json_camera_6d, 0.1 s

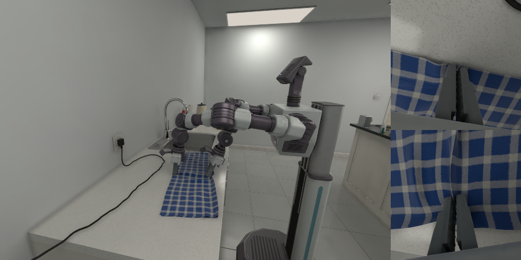R 61 247 924, -39 90 19, -12 -25 96, 6. L -113 244 941, -15 95 26, 6 -26 96, 4. Camera 1387, 1 -97 -26
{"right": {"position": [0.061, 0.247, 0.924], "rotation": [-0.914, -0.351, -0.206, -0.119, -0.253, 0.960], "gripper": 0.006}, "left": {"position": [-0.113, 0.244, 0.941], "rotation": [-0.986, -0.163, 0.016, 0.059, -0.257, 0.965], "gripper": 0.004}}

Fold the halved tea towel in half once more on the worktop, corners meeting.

{"right": {"position": [0.061, 0.255, 0.927], "rotation": [-0.917, -0.341, -0.207, -0.122, -0.256, 0.959], "gripper": 0.007}, "left": {"position": [-0.113, 0.253, 0.943], "rotation": [-0.987, -0.160, 0.019, 0.060, -0.254, 0.965], "gripper": 0.006}}
